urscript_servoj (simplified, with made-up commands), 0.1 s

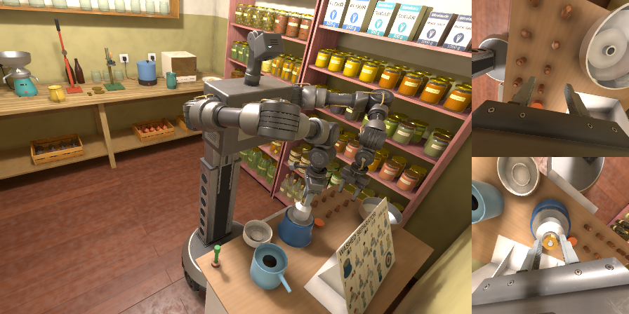R joints 111 -1 -109 102 -67 17 146, 455 4 1059, 0 0 -100, -73 68 0, 36. L joints 102 41 -116 112 -70 2 75, 481 294 985, 0 0 -100, 100 9 0, 58. Torso joints 813. Base. Camera 817 -680 1685, -64 54 -55, 59 80 11
right: servoj([1.9308, -0.0258, -1.9052, 1.7722, -1.1628, 0.2888, 2.5443])
right: rq_move(172)
left: servoj([1.7863, 0.7101, -2.0260, 1.9576, -1.2215, 0.0377, 1.3092])
left: rq_move(122)
set_torso([0.813])
set_base([0.000, 0.000, 0.0000])

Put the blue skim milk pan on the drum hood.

right: servoj([1.9479, -0.0217, -1.8916, 1.7770, -1.1719, 0.3061, 2.5471])
right: rq_move(158)
set_base([0.000, 0.000, 0.0004])
